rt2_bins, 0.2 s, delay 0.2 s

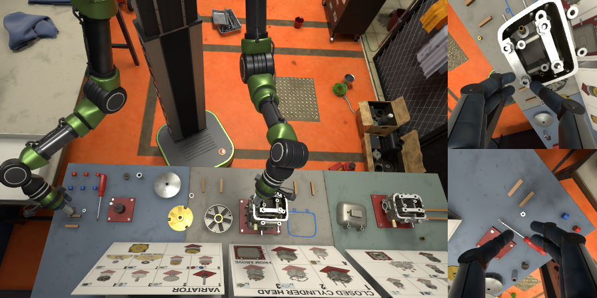R 324 -618 130, 0 0 -100, -94 -33 0, 25, tips 0 -22 145, 12 20 147, -12 20 147. L 629 -5 250, -5 8 -100, 45 -89 -9, 21, tips 0 20 145, 12 -19 146, -12 -18 147. Base. Camera 740 -253 1080, -34 23 -91, 48 88 4

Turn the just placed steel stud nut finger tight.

0 128 128 128 128 128 128 202 128 128 128 128 128 128 128 128 128 128 128 128 128 128 128 236 128 126 128 128 130 128 128 130 128 128 128 128
